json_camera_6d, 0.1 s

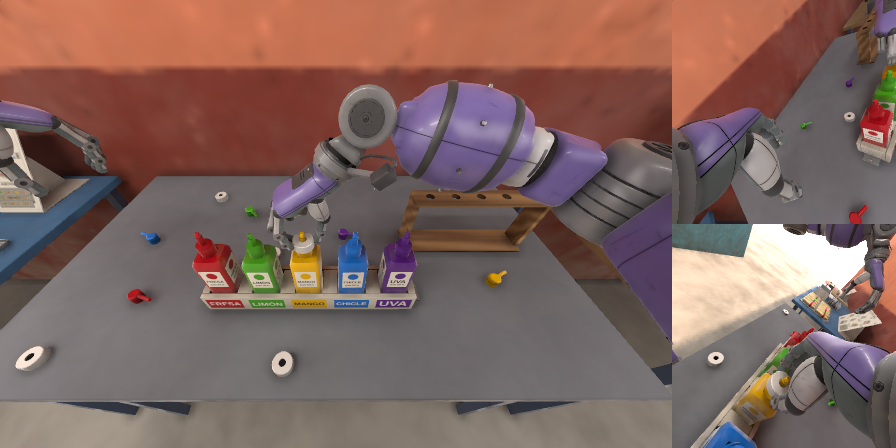R -58 27 396, 0 71 71, -99 12 -12, 31, tips 15 24 124, 24 69 125, 6 69 125, -10 43 55. L -436 -80 367, 0 71 71, -50 61 -61, 65, tips 15 -7 125, 21 -86 126, 4 -87 126, -12 -86 121. Base. Head 0 45. Camera 490, 0 -71 -71
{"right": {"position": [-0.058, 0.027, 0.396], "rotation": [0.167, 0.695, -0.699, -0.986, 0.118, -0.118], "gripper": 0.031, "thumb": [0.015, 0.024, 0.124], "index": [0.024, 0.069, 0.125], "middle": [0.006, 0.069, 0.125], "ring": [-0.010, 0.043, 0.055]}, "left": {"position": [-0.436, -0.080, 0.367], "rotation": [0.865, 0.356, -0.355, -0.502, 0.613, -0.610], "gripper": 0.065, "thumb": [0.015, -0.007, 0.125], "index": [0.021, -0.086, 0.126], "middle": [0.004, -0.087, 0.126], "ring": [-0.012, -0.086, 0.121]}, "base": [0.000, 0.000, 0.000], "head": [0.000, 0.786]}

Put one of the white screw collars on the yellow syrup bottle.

{"right": {"position": [-0.058, 0.027, 0.397], "rotation": [-0.021, 0.712, -0.702, -1.000, -0.014, 0.015], "gripper": 0.016, "thumb": [0.017, 0.037, 0.121], "index": [0.023, 0.063, 0.123], "middle": [0.006, 0.062, 0.123], "ring": [-0.010, 0.043, 0.056]}, "left": {"position": [-0.436, -0.079, 0.367], "rotation": [0.865, 0.356, -0.354, -0.502, 0.613, -0.610], "gripper": 0.065, "thumb": [0.015, -0.007, 0.125], "index": [0.021, -0.087, 0.126], "middle": [0.004, -0.087, 0.126], "ring": [-0.012, -0.087, 0.121]}, "base": [0.000, 0.000, 0.000], "head": [0.000, 0.786]}
